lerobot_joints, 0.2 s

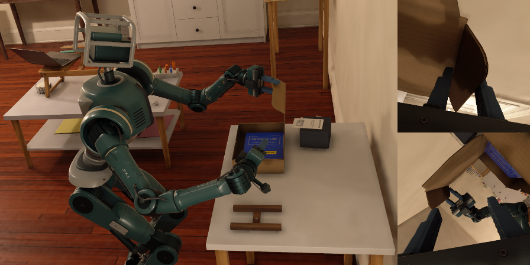R joints 48 45 -20 69 -53 78 53, 575 -268 173, 28 95 -10, -53 7 -84, 65. L joints 53 18 -31 97 -140 43 98, 644 34 254, 79 -61 -3, 4 0 100, 31. Torso joints 246. Base. Camera 624 -1664 1068, -15 85 -50, 99 10 -12
{"right_j1.pos": 48.0, "right_j2.pos": 44.9, "right_j3.pos": -19.8, "right_j4.pos": 69.1, "right_j5.pos": -52.8, "right_j6.pos": 78.0, "right_j7.pos": 53.4, "right_grip.pos": 59, "left_j1.pos": 53.0, "left_j2.pos": 17.7, "left_j3.pos": -31.0, "left_j4.pos": 96.8, "left_j5.pos": -140.1, "left_j6.pos": 43.1, "left_j7.pos": 98.1, "left_grip.pos": 28, "t1.pos": 246.1, "forward.pos": 0.0, "left.pos": 0.0, "turn_left.pos": 0.0}

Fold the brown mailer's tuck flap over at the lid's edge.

{"right_j1.pos": 49.2, "right_j2.pos": 47.5, "right_j3.pos": -22.7, "right_j4.pos": 74.7, "right_j5.pos": -58.9, "right_j6.pos": 69.2, "right_j7.pos": 61.9, "right_grip.pos": 62, "left_j1.pos": 61.3, "left_j2.pos": 16.5, "left_j3.pos": -29.9, "left_j4.pos": 93.3, "left_j5.pos": -134.0, "left_j6.pos": 60.3, "left_j7.pos": 104.6, "left_grip.pos": 48, "t1.pos": 246.1, "forward.pos": -0.1, "left.pos": -0.1, "turn_left.pos": 0.0}
